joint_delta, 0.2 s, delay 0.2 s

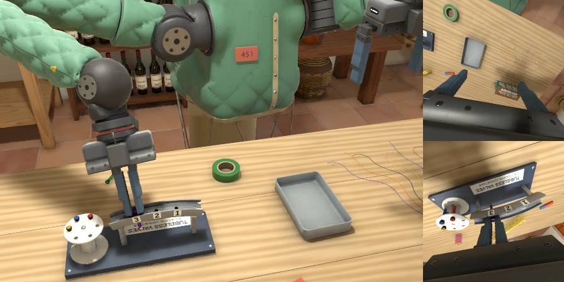R joints 1 112 1 130 86 -53 58, 625 -465 99, 51 3 -86, 14 98 11, 8. L joints 117 28 -87 105 117 -98 79, 642 -12 283, 0 0 -100, 0 100 0, 110. Torso joints 448. Camera 1125 -505 588, -76 27 -59, 34 94 0

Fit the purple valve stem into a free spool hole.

R534511508486553477466492
